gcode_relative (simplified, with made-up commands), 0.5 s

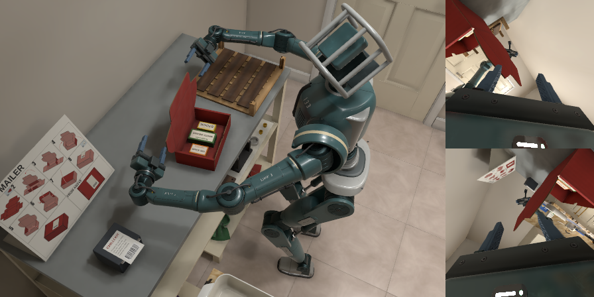R 606 -143 213, 12 99 -10, -69 1 -73, 72. L 609 277 201, 18 -98 -1, 71 13 69, 73. Base. Camera 97 1081 1365, 19 -58 -79, -95 -30 0

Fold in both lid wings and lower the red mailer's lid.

T1 G91 G1 X12.4 Y1.3 Z-6.2 A3.8 B1.6 C-1.1 S72.5
